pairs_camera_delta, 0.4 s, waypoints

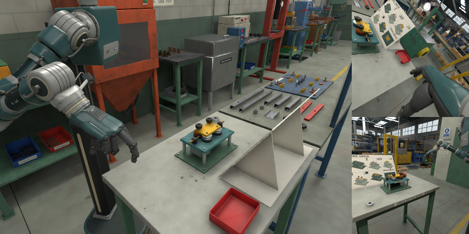R -162 94 557, 3 88 47, 98 8 -20, 96, tips 15 -12 123, 24 105 124, 6 106 125, -10 40 66, -21 39 59. Base. Camera 566, -3 -89 -46

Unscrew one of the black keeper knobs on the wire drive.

position x=+2 y=+84 z=+44 thumb thumb_x=+0 thumb_y=+0 thumb_z=+0 index index_x=+0 index_y=+0 index_z=+0 middle middle_x=-1 middle_y=+0 middle_z=+0 ring ring_x=+0 ring_y=+0 ring_z=+0 little little_x=+0 little_y=+0 little_z=+0
